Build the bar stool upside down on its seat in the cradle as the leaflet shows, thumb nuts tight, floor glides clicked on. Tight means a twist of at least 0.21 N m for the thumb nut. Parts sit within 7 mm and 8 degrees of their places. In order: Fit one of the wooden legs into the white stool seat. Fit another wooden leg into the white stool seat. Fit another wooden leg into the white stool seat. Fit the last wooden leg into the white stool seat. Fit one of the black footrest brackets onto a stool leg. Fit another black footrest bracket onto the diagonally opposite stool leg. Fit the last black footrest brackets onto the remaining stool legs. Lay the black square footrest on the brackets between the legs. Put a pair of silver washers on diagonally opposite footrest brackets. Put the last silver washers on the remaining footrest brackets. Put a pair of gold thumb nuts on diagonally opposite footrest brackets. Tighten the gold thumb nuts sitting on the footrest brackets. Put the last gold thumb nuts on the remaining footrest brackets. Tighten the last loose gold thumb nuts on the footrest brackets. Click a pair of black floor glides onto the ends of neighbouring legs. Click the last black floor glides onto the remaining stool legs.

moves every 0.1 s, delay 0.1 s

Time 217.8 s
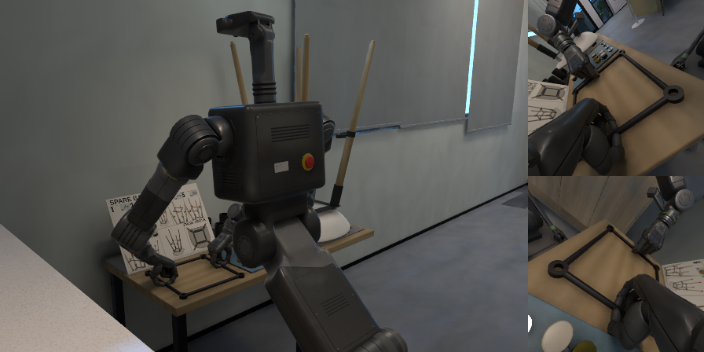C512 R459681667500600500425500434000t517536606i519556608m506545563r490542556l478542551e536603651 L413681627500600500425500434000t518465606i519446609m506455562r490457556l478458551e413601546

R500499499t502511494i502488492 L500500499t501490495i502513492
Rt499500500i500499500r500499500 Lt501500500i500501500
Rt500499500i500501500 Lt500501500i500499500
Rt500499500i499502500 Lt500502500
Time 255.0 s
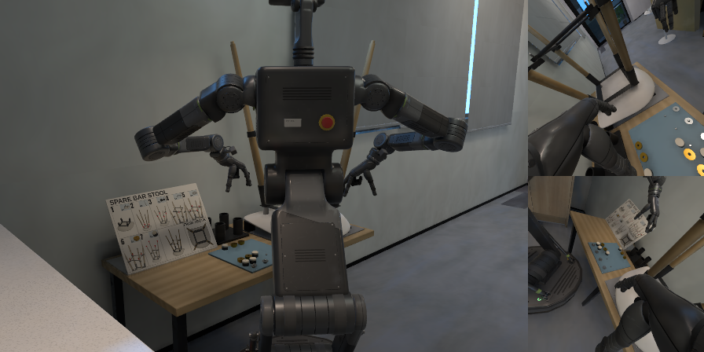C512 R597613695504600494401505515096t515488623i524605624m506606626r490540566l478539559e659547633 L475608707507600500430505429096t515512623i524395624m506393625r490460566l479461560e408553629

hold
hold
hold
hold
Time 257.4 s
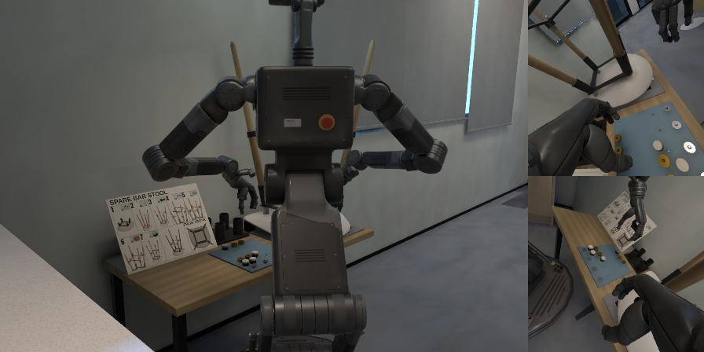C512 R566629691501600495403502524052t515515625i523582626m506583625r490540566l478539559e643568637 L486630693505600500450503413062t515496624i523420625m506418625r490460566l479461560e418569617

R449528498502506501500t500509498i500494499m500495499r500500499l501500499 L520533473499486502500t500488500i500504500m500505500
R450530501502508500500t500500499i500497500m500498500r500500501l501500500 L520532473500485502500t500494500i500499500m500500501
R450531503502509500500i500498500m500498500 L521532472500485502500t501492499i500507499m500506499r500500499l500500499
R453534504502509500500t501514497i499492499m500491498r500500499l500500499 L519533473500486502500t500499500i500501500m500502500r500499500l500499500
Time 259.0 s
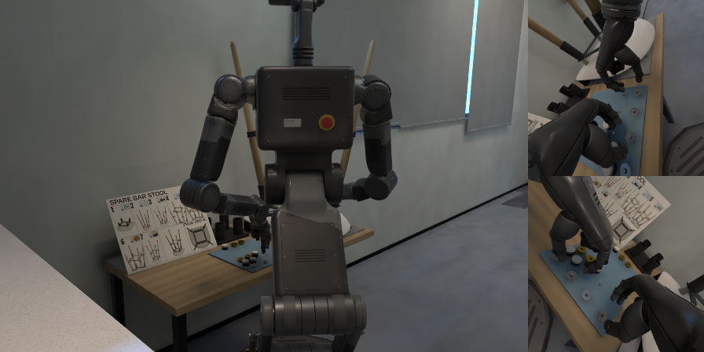C512 R524661693500600500411500545035t515522625i524571625m506572625r490540566l479539560e603589636 L502662671500600500488500401035t515478624i524428626m506429625r490460566l478461560e452587588

hold
hold
R501509502 L501509501
R501519503 L502519501
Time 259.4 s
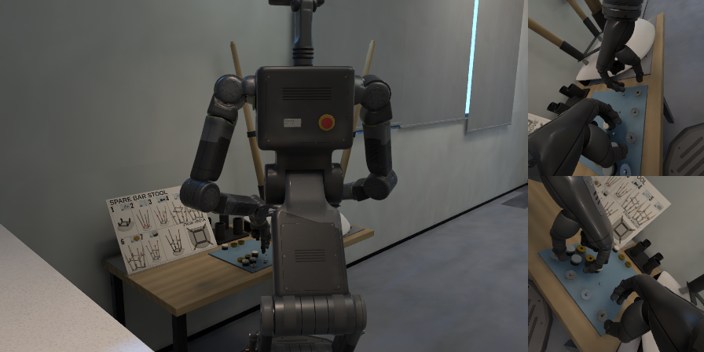C512 R524662693500600500411500545035t515522625i524571625m506572625r490540566l479539560e603589637 L502662671500600500488500401035t515478624i524428626m506429625r490460566l478461560e452587589

R501525502 L502525501
R500524502 L502524502
R500520502 L501520501
R500515501 L500514500
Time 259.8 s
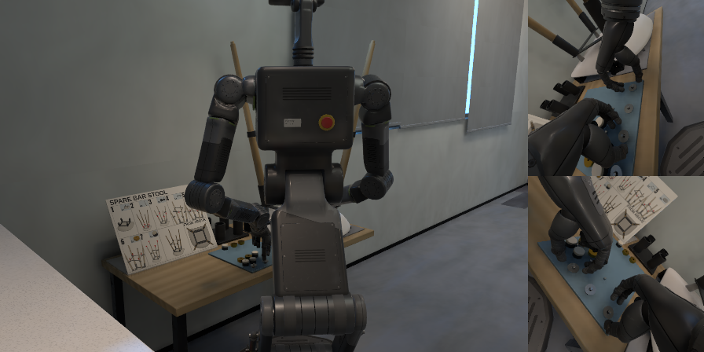C512 R525671693500600500411501545035t515522625i524571625m506572625r490540566l479539560e599589639 L502671672500600500488500401035t515478624i524428626m506429625r490460566l478461560e456588590

L500508500
hold
R500500501
hold
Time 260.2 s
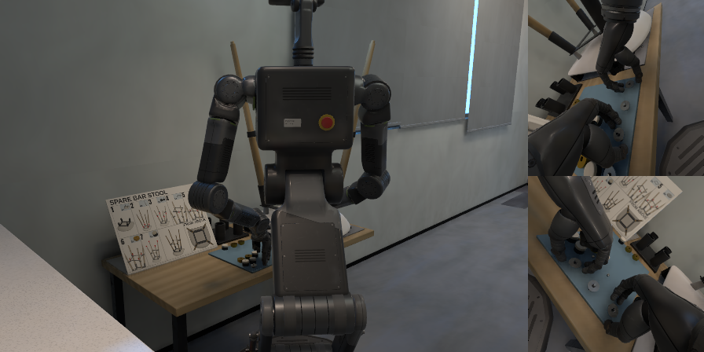C512 R524674694500600500411500545035t515522625i524571625m506572625r490540566l479539560e597589640 L502674672501600501488501401035t515479624i524429625m506429625r490460566l478461560e458589591

Lt500499501
Rt500506500i500497501m500496501 Li500499500
hold
Rt500506500i500496500m500495500
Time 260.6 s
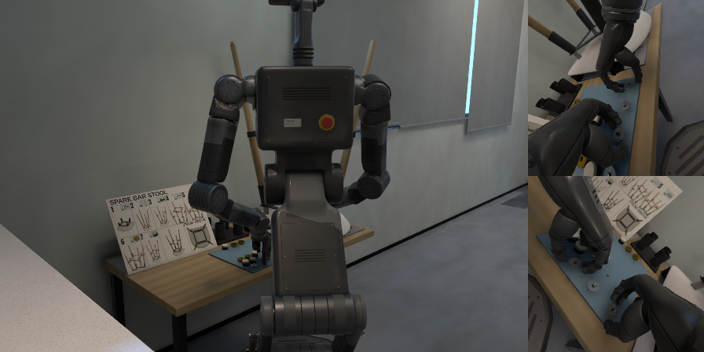C512 R524674694500600500411500545033t515523625i524571625m506571625r490540566l479539560e597589640 L502674672501600500488501401035t515478625i524428626m506429625r490460566l478461560e458589591

R501501500500500500500t500505500i500494500m500493499 L499501500
Rt500505500i500494500
Rt500505500i500494500m500494500
Rt500501499i500498499m500495500 Lt500500499
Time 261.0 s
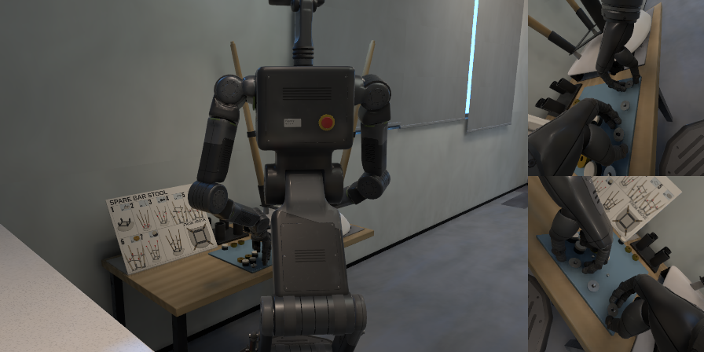C512 R524674694500600500411500545021t515529625i524565626m506564625r490540566l479539560e597589640 L502674672501600500488500401035t515478625i524428625m506429625r490460566l478461560e458589591

Rt500502499i500497499m501500500 L500501501
Rt500510497i499494498m500498498r500500499l500500499
Rt501518495i498491498m500495497r500500497l501500497
Rt502523493i498489497m499491496 Lm500499500
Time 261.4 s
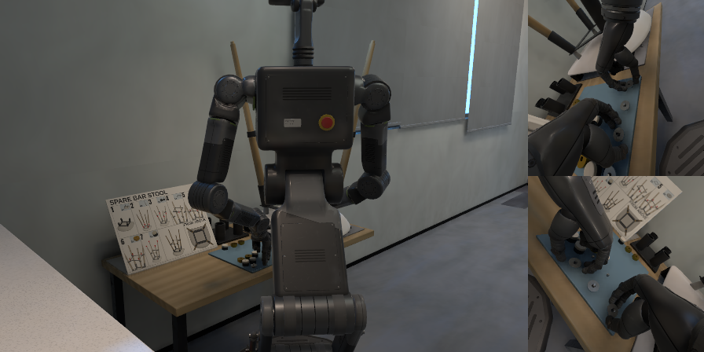C512 R524674694500600500411500545019t515529624i524563625m506562625r490540566l479539560e597589640 L502674672501600500488500401035t515479624i524428625m506429625r490460566l478461560e458589591

Rr500500497l501501497
Rr500500497l501500497 Lt500496500i500505500m500505500
Rt502520493r500500497l500500498 Lm500505500
Rr500500497l500500498 Lt500496500i500505500m500505500
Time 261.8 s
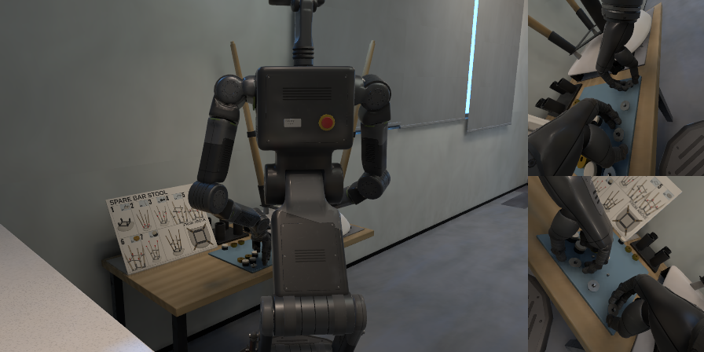C512 R524674694500600500411500545015t515532624i524562625m505561625r490540562l479540556e597589640 L502674672501600500488501401034t515478624i524429625m506429625r490460566l478461560e458589591

Lt500496500i500506500m500505500
Rr500501497l500501498 Li500506499m500505500
Lt500497500i500507499m500505500
Lt500497500i500507499m500505500
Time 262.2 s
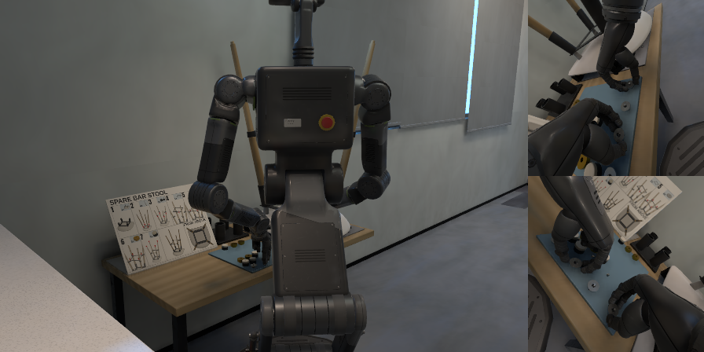C512 R524674694500600500411500545015t515532624i524562625m505561625r490540559l479540553e597589640 L502674672501600501488501401023t515473624i524434626m506437625r490460566l478461560e458589591

Rr500501498l500501499 Lt500502500i500504500m500505500
Lt500497499i499500500m500502499r500500499
Lt501488497i499503499m500504498r500500497l501500498
Rr499502499l500501499 Lt502480494i498506497m499507496l501500497
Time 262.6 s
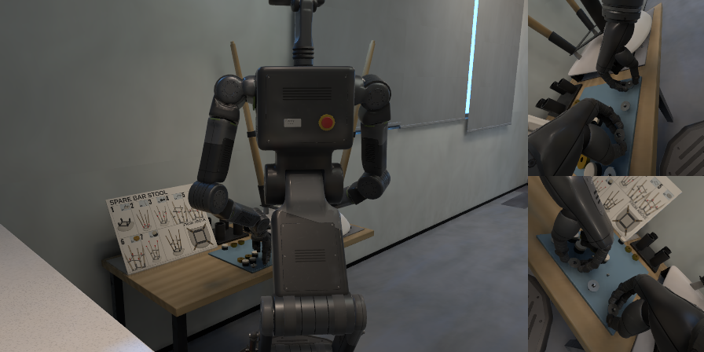C512 R524674694500600500411500545015t515532624i524562625m505561625r490541557l478541552e597589640 L502674672500600501488501401019t515474624i524438625m506440626r490460566l478461560e458589591

Lt502481494i499508497m499508496r500500497
Lt502482495i498510497m500509496r500500497l501500497
L500500500t501489497i499508498m500506498r500500497
Lt501487497i499509498m500507498r500500497l500500498
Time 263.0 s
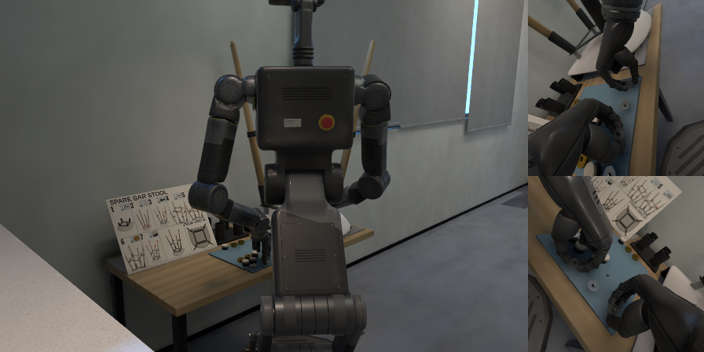C512 R524674694500600500411500545015t515532624i524562625m505561625r490543556l478542551e597589640 L502674672500600501488501401016t515470623i524438625m506440625r490460562l479461557e458589591

Lt501484496i499509497m500508497r500500497l500500498
Lt502482495i498510497m500509496l500500498
R500499500 L500499500t502482494r500499498l500499498
R500494500 L500494500r500499498l500499498
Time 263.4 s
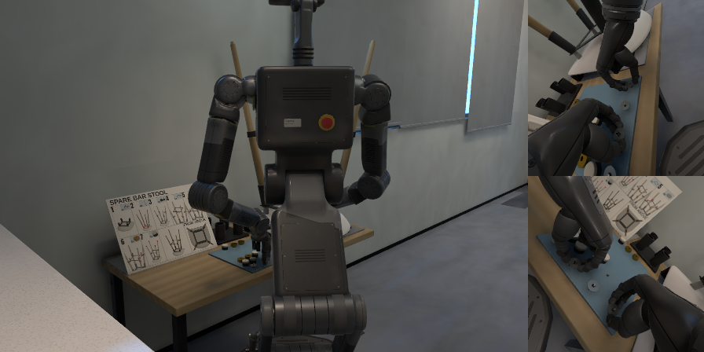C512 R524674694500600500411500545015t515532624i524562625m505561625r490543556l478542551e597589640 L502674672500600501488501401016t515470624i524438625m506440625r490460559l479461554e458589591

R500486501 L501487501t501485495i499509497m499507496
R501475501 L501477501t501489497i499508498m499506498r499499499l500499499
R502466501500501500500 L501469503l500499499
R508455501500502500500i497488496 L501461511m500505498r500499499l500499499e486497506
